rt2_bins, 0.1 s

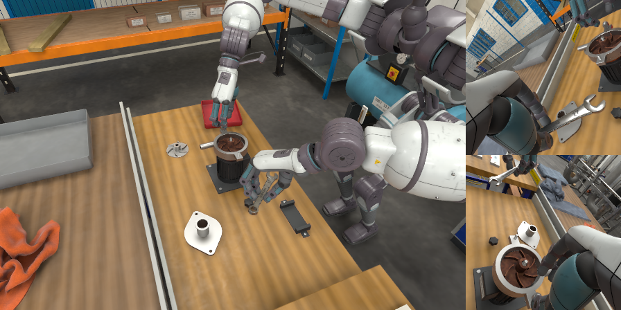R 786 -61 921, 1 -2 -100, 69 73 -1, 35, tips 21 31 153, 30 86 155, 6 86 154. L 818 299 942, 21 3 -98, -70 70 -13, 10, tips 21 -43 153, 30 -73 154, 6 -74 154. Base. Camera 1071 723 1528, -27 -68 -68, -93 36 2

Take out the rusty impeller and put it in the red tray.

0 128 142 133 131 126 110 172 128 128 128 128 128 128 128 128 128 128 128 128 128 128 128 255 128 128 128 128 128 128 128 128 128 128 128 128
